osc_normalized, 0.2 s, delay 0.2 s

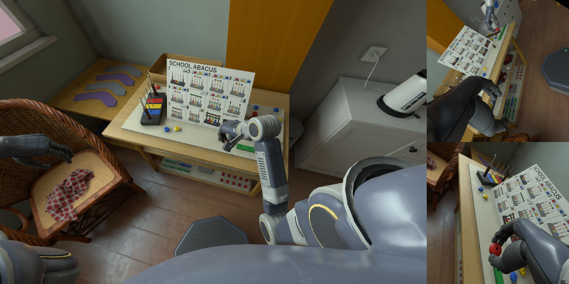R 427 -136 146, 1 0 -100, 91 42 1, 23, tips 15 27 124, 24 64 126, 6 65 125, -11 43 56, -22 42 51. L 421 456 211, 0 0 -100, -26 97 0, 46, tips 15 -16 124, 24 -77 125, 6 -77 125, -10 -40 66, -22 -39 60. Base. Head -11 57. Camera 99 -10 690, 53 -11 -84, -20 -98 0

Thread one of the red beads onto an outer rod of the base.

[0.001, 0.002, 0.000, 0.000, 0.000, 0.000, 0.84, 0.000, 0.000, 0.000, 0.000, 0.000, 0.000, 0.000, 0.000, 0.000, 0.000, 0.000, 0.000, 0.000, 0.000, 0.000, 0.000, 0.000, 0.000, 0.000, 0.000, 0.000, 0.04, 0.000, 0.000, 0.000, 0.000, 0.000, 0.000, 0.000, 0.000, 0.000, 0.000, 0.000, 0.000, 0.000, 0.000, 0.000, 0.203, 0.313, -0.183, 0.000, 0.000]
